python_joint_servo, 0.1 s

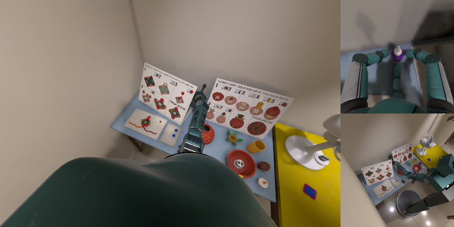R joints -8 31 60 44 -32 91, 733 106 791, 68 -8 -73, -44 -84 -32, 46, tips 0 -31 153, 27 16 152, -27 15 152. Torso joints 605. Base. Camera 92 34 1487, 48 27 -84, 48 -87 0
arm.servo_j([-0.138, 0.546, 1.046, 0.775, -0.550, 1.590])
arm.gripper.move(0.046)
arm.move_thumb(0.000, -0.031, 0.153)
arm.move_index(0.027, 0.016, 0.152)
arm.move_middle(-0.027, 0.015, 0.152)
torso.move(0.605)
base.move(0.000, 0.000, 0.000)

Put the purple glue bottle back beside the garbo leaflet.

arm.servo_j([-0.124, 0.561, 1.088, 0.717, -0.697, 1.659])
arm.move_thumb(0.000, -0.031, 0.152)
arm.move_index(0.027, 0.016, 0.153)
arm.move_middle(-0.027, 0.016, 0.152)
